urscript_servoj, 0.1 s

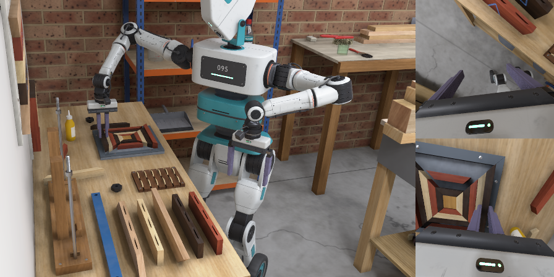R joints 31 104 -63 111 -89 56 -38, 276 -525 58, 0 -1 -100, 74 -67 0, 19. L joints 107 56 -117 117 -87 74 -121, 399 250 138, 0 0 -100, 0 -100 0, 128. Torso joints 363. Base. Camera 1782 768 957, -81 -41 -42, -47 88 6
servoj([0.5350, 1.8197, -1.1039, 1.9353, -1.5590, 0.9834, -0.6575]) # right
rq_move(217) # right
servoj([1.8736, 0.9736, -2.0420, 2.0504, -1.5190, 1.3000, -2.1101]) # left
rq_move(0) # left
set_torso([0.363])
set_base([0.000, 0.000, 0.0000])

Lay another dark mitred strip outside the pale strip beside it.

servoj([0.5309, 1.8127, -1.0968, 1.9409, -1.5756, 0.9976, -0.6387]) # right
rq_move(254) # right
set_base([0.000, 0.000, 0.0001])
